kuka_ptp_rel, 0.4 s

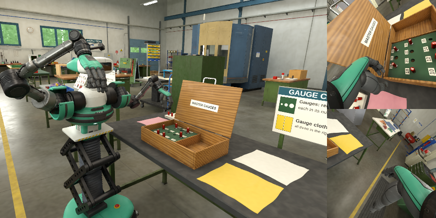R joints 144 52 -88 96 -84 98 -135, 470 -210 441, 0 0 -100, 100 0 0, 96, tips 15 -12 123, 21 106 124, 4 106 125, -13 107 122, -28 104 102. L joints 138 133 -87 140 78 -97 25, 267 476 213, 1 0 -100, -91 -41 -1, 27, tips 15 -26 124, 23 -67 125, 6 -67 125, -10 -40 66, -22 -39 60. Torso joints 225. Base. Camera 1242 -667 573, -64 73 -25, 75 66 3

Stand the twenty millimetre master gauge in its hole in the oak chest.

R: PTP_REL {A1 -0.05, A2 -0.04, A3 -0.03, A4 -0.02, A5 -0.02, A6 -0.04, A7 0.01}
L: PTP_REL {A1 2.87, A2 11.71, A3 8.37, A4 -1.99, A5 3.28, A6 -5.31, A7 -13.64}
L: GRIP(26.0)
